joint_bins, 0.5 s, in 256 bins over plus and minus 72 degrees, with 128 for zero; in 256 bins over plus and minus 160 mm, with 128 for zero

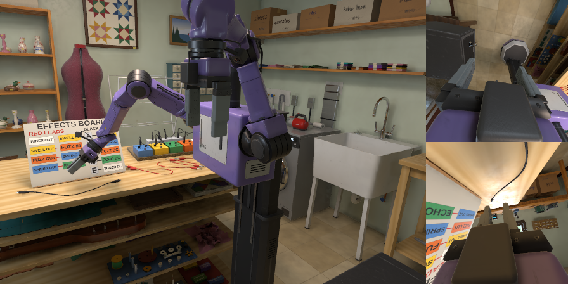R joints 124 -4 -39 107 143 -57 71, 576 -455 952, 75 -1 -66, 2 100 1, 27. L joints 170 -20 -47 93 59 -115 -7, 383 394 1303, 0 0 -100, 0 -100 0, 94. Torso joints 775. Base. Camera 644 861 1413, -50 -83 -26, -86 51 3

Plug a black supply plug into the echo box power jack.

106 135 130 76 98 166 163 82 128 128 128 129 128 129 127 255 129 128 128 128
